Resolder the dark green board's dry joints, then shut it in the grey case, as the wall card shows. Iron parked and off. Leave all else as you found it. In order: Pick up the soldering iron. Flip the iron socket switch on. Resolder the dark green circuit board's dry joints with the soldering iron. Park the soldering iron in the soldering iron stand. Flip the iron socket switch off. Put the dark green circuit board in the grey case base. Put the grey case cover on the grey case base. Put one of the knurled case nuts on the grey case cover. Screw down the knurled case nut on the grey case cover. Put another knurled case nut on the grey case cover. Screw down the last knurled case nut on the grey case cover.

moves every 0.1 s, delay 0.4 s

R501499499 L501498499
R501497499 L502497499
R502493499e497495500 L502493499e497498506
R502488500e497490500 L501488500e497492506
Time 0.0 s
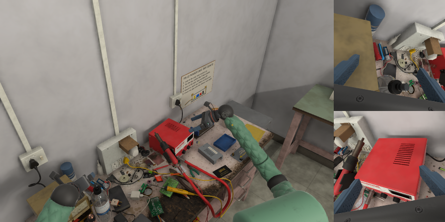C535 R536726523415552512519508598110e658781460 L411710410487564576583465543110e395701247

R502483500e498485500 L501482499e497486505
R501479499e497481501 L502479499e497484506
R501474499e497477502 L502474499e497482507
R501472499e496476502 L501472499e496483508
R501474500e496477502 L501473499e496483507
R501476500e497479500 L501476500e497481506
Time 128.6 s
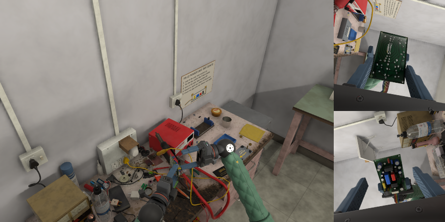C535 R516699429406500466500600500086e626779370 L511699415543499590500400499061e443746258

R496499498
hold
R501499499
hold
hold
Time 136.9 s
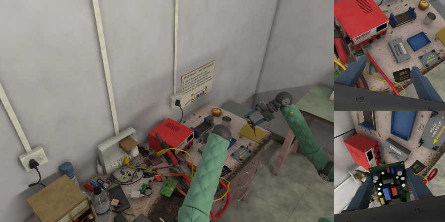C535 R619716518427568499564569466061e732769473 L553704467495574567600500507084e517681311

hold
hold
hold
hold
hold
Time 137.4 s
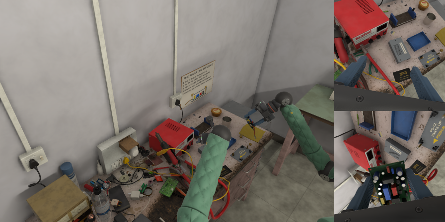C535 R618716518427568499564569466061e732769473 L553704467496574567600500507084e517681312

R502499500
hold
R501503499499502497500e502496506
R500508498498504493500e506491514
R498516496497507487500e512484526
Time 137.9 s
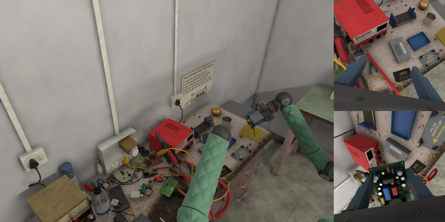C535 R618716518427568499565569466061e732769473 L553704467496574567600500507084e517681312

R498524495496511482500e516475536
R497531493495514477500e513466544
R497534492494515474500e506460547
R497536492493515473500e496456545
R498536492493516472500e489456541
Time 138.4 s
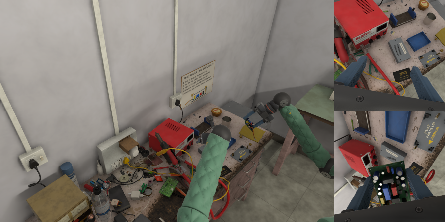C535 R617720517434575501569561461061e736766478 L553704467496574567600500507084e517681312

R501535493493514476500e487463531
R504534496495512480500e490469524
R508535502496508486500e500473520
R511534506497505491500e508476518
R513530509498503496500e514480515
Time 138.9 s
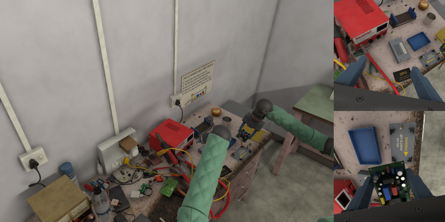C535 R615741513481598504573517434061e737742503 L553704467496574567600500507084e517681312

R513524509e515484512
R510515508e510492506
R507509505
hold
hold
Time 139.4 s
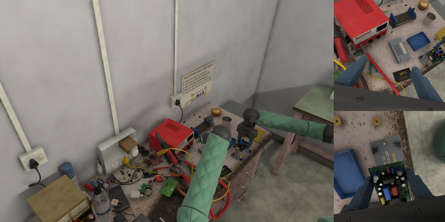C535 R619759515500600500567500425061e744731512 L553704467496574567600500507084e517681312

hold
R501499500
hold
hold
hold
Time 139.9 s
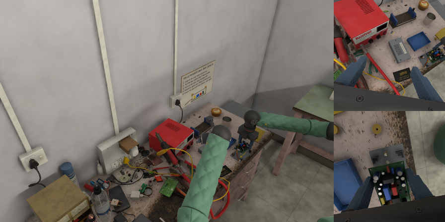C535 R621763517500600500567500426061e746730513 L553704467496574567600500507084e517681312

hold
hold
hold
R502499499
R504499499
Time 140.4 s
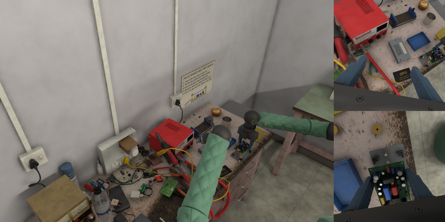C535 R621763517500600500567500426061e746730513 L553704467496574567600500507084e517681312

R504501500
R503502500
R501504499
R501504499
R501504500
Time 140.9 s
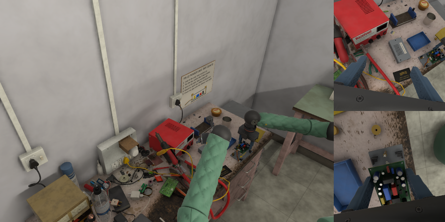C535 R622763517500600500567500426061e747731512 L553704467496574567600500507084e517681312

R501503500
R501503500
R501504500
R502504500
R501504499
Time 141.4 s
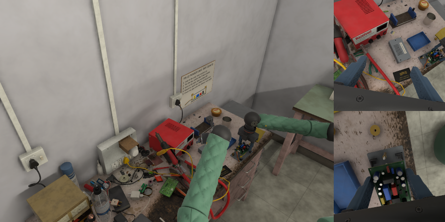C535 R622766517500600500567500426061e747731512 L553704467496574567600500507084e517681312

R501504499
R501504499
R501504500
R501504500
R502504500
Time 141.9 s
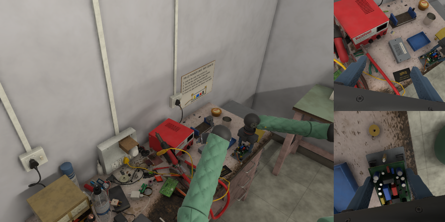C535 R622769517500600500567500426061e747732511 L553704467496574567600500507084e517681312

R502504500
R501504500
R501504499
R501503499
R501502500
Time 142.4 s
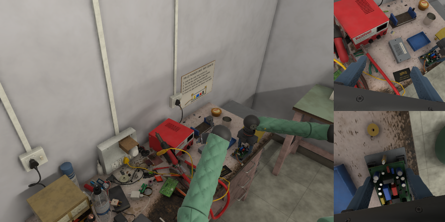C535 R622771517500600500567500426061e747733511 L553704467496574567600500507084e517681312

R501502500
R501502500
R501501500
hold
R501498499
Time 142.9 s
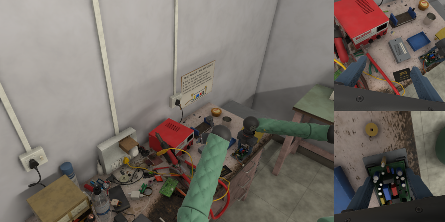C535 R622774517500600500567500425061e748734510 L553704467496574567600500507084e517681312

hold
hold
hold
R501498500499500500529
hold
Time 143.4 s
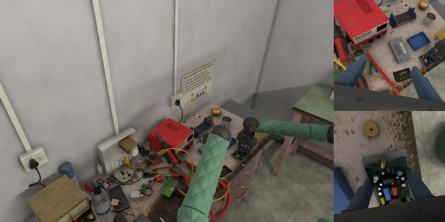C535 R622775517500600500567500426061e748734510 L553704467496574567600500507084e517681312

hold
hold
hold
hold
R501497500
R502492500
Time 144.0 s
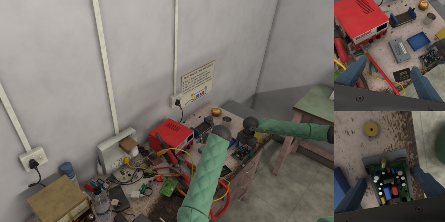C535 R622775517500600499567499426090e748734510 L553704467496574567600500507084e517681312

R500485499500499501500
R496478499500496501500
R489475498501490500500
R479474497501482500500
R467478496500474500500
R457485495500466500500
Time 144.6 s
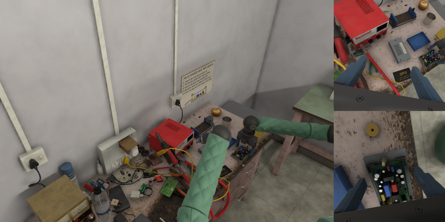C535 R622772517500600499567500426090e748733511 L553704467496574567600500507084e517681312

R451491494500460500500
R448495493500458501500
R448497493500458501500
R448498493500458501500
R450499494501460501500
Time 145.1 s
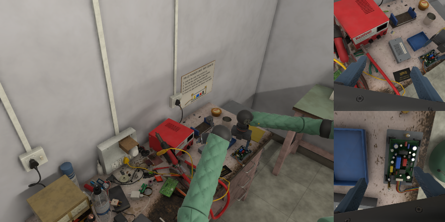C535 R608761516500600499590500456090e733725515 L553704467496574567600500507084e517681312

R455500494501463501500
R464500495500470501500
R476499497500480501500
R488499499500489501500
R495498499500495501500
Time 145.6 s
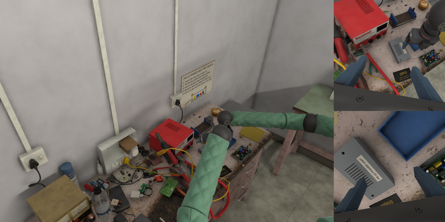C535 R580761512500600499595500530090e707714514 L553704467496574567600500507084e517681312

hold
hold
hold
R502502499
R502507499
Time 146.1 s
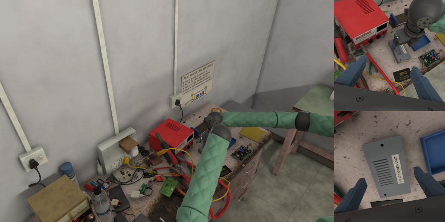C535 R568761511500600499580500560090e695709511 L553704467496574567600500507084e517681312

R502514499501500500500
R502518499
R502519499
R502518499
R502513499
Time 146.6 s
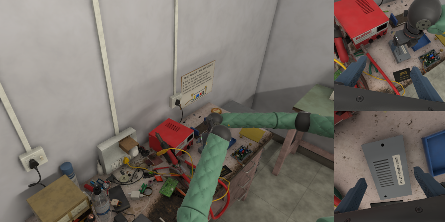C535 R568763511500600499580500560090e695710511 L553704467496574567600500507084e517681312

R502507500
R501502500
hold
hold
hold
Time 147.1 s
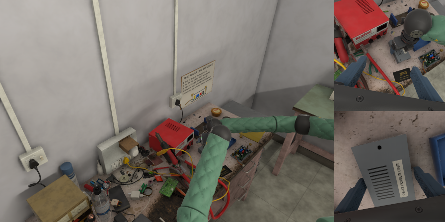C535 R569773511500600500580500560090e696714509 L553704467496574567600500507084e517681312

R501498499500500501479
hold
hold
hold
hold
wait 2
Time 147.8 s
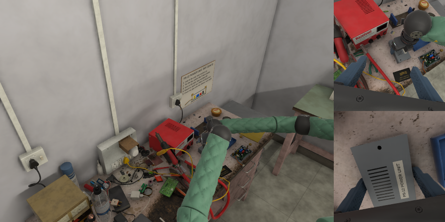C535 R568773510499600500580500560077e696714509 L553704467496574567600500507084e517681312

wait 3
R501496500
R501491500
R503484500500501500500
R505476500500503500500
R511472500500508500500
R519472501499515500500
R530477502499525500500e520508505
R541484503499534499500
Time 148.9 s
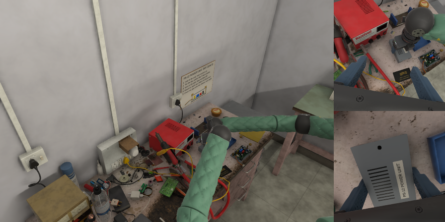C535 R569769511499600500581500559077e696713510 L553704467496574567600500507084e517681312

R549492502499540499500
R553496503499543499500
R554498503500545499500
R554500503500545499500
R551502502500543500500
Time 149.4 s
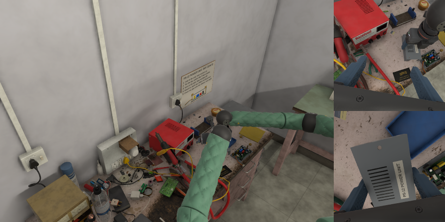C535 R583759512499600500598501522077e707714514 L553704467496574567600500507084e517681312

R544502502499537500500e537505502
R535502501499529499500e528498504
R525500502500521499500e518499502
R514501500500512499500
R506499500
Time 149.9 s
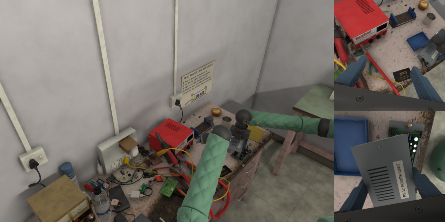C535 R611759513499600500581501441077e737725515 L553704467496574567600500507084e517681312

R502499500500501500500
hold
hold
hold
R502500500500500501500
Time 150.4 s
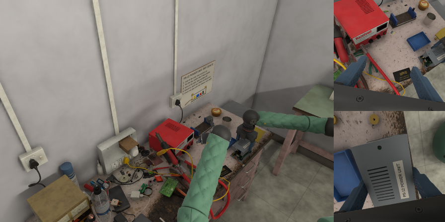C535 R618760514500600500567500426077e743725516 L553704467496574567600500507084e517681312

R501501500
R501503499
R501503499
R501504500
R501503500
R501503499
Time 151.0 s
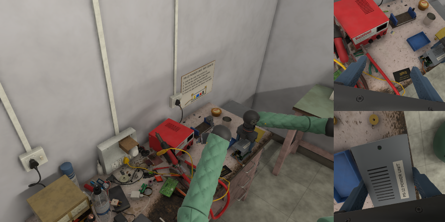C535 R618761514499600500567500426077e744725515 L553704467496574567600500507084e517681312

R501503499
R501504500
R502504500
R502504499
R501504499
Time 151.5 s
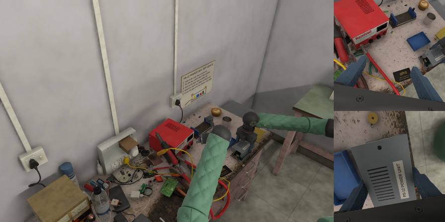C535 R618763514499600500567500426077e744726515 L553704467496574567600500507084e517681312

R501504499
R501503500
R501503500
R501504500
R501504499
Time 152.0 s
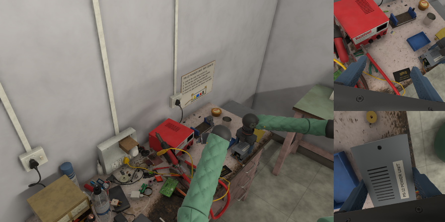C535 R618766514499600500567500426077e744727514 L553704467496574567600500507084e517681312

R502504500
R501503500
R501503500
R501503500
R502503500
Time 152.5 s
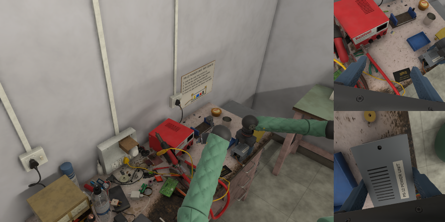C535 R618769513499600500567500426077e744728514 L553704467496574567600500507084e517681312

R501502500
R501502500
R501502500
R501501499
R501498499
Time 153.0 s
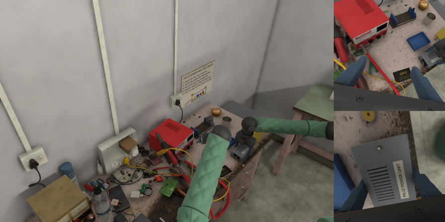C535 R618772514499600500567500426077e745729513 L553704467496574567600500507084e517681312

hold
hold
hold
hold
hold
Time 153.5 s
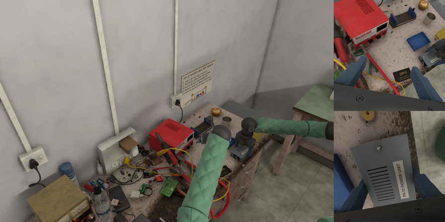C535 R618772514499600500567500426077e744729513 L553704467496574567600500507084e517681312

R502499500500500500512
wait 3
R501498500
hold
R501496500
R501490499
R501483500500498500500
R503478502500492500500
